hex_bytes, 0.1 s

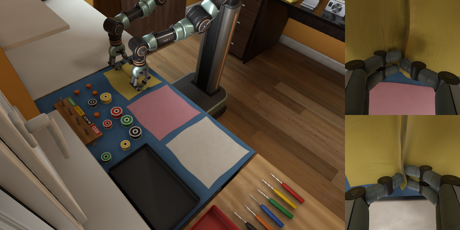R -244 824 1006, 0 100 0, -74 0 -68, 1, tips 0 -7 137, 12 11 141, -12 12 141. L -114 824 857, 0 100 0, 73 0 68, 0, tips 0 5 136, 12 -10 141, -12 -12 142. Base. Camera 837, 4 77 63, 100 -5 0

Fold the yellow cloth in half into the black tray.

800800800800800800FFF8007F482780080180E800803810800800800800800800FEE8008158258007FB81380080681F800800800
